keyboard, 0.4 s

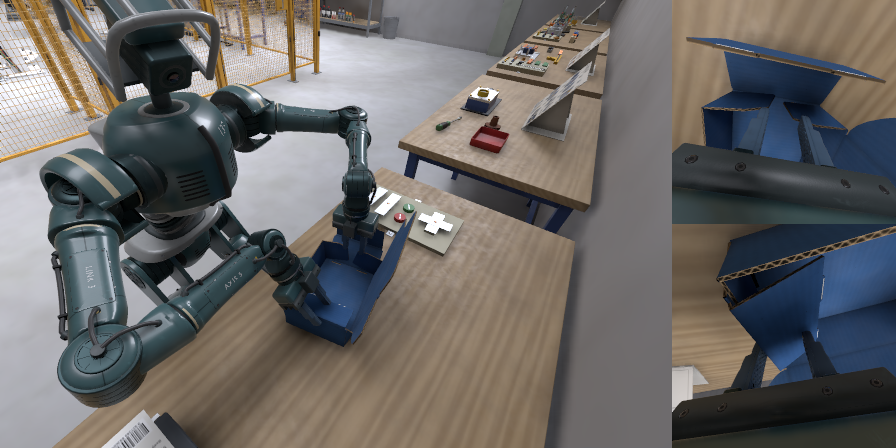R -7 619 390, 53 83 -17, 38 -5 92, 45. L 78 611 587, 5 100 -1, 91 -5 -42, 38. Base. Camera 697, 3 67 74, 100 -5 0

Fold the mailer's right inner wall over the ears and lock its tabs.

R> x1 L> a1 f3 w1 x10
